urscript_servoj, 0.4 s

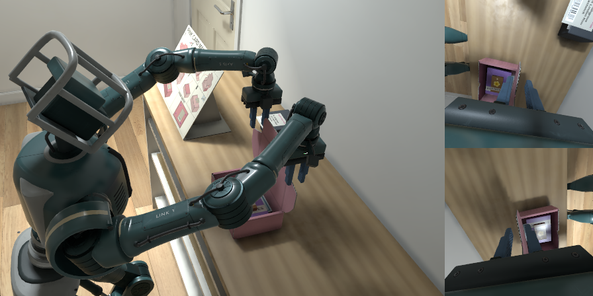R joints 113 16 -97 50 -71 104 -55, 576 -142 222, -2 2 -100, -100 0 2, 27. L joints 120 9 -116 45 -54 98 -60, 581 123 222, -2 0 -100, 100 -2 -2, 26. Torso joints 321. Base. Camera 95 -878 989, 27 74 -62, 95 -32 4
servoj([1.9709, 0.2766, -1.6907, 0.8670, -1.2421, 1.8154, -0.9597]) # right
rq_move(193) # right
servoj([2.0866, 0.1594, -2.0318, 0.7772, -0.9481, 1.7135, -1.0503]) # left
rq_move(194) # left
set_torso([0.321])
set_base([0.000, 0.000, 0.0000])

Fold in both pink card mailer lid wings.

servoj([1.9122, 0.3178, -1.7008, 0.9504, -1.2600, 1.7495, -0.9228]) # right
rq_move(217) # right
servoj([2.0439, 0.1982, -2.0392, 0.8766, -0.9755, 1.6254, -1.0141]) # left
rq_move(219) # left
